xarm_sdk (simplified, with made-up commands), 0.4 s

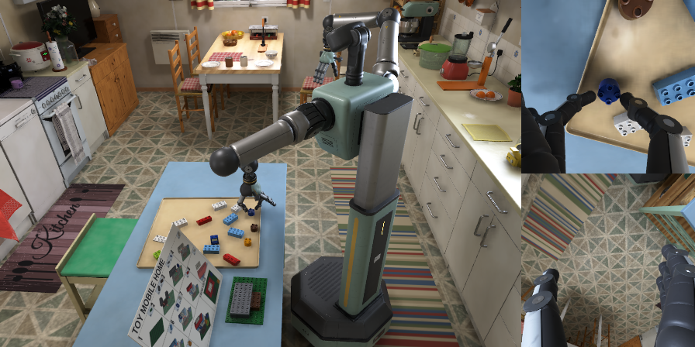R 528 -390 395, 0 0 -100, 0 100 0, 126, tips 0 -75 145, 23 74 147, 0 74 147, -23 74 147. L 280 369 41, 1 0 -100, 39 92 0, 30, tips 0 25 145, 23 -102 129, 0 -23 146, -23 -98 133. Base. Camera -769 1164 1112, 64 -52 -56, -65 -76 -3
right.set_servo_cartesian([527.7, -390.3, 395.4, 180.0, -0.1, -179.9])
right.set_gripper_position(850)
right.move_thumb(0.0, -75.3, 145.1)
right.move_index(23.0, 73.6, 146.7)
right.move_middle(0.0, 73.6, 146.7)
right.move_ring(-23.0, 73.6, 146.7)
left.set_servo_cartesian([279.9, 369.3, 40.8, 179.9, 0.6, 156.8])
left.set_gripper_position(205)
left.move_thumb(0.0, 24.6, 145.1)
left.move_index(23.0, -102.4, 129.1)
left.move_middle(0.0, -23.4, 146.4)
left.move_ring(-23.0, -97.8, 133.4)
base.move(0.0, 0.0, 0.0)

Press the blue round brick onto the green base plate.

right.set_servo_cartesian([527.6, -390.1, 395.5, 180.0, -0.1, -179.9])
left.set_servo_cartesian([279.8, 369.2, 40.9, 179.9, 0.6, 156.8])
left.set_gripper_position(61)
left.move_thumb(0.0, 16.6, 143.4)
left.move_index(23.0, -101.7, 129.5)
left.move_middle(0.0, -13.8, 143.9)
left.move_ring(-23.0, -102.4, 128.7)
base.move(-0.1, 0.3, 0.0)
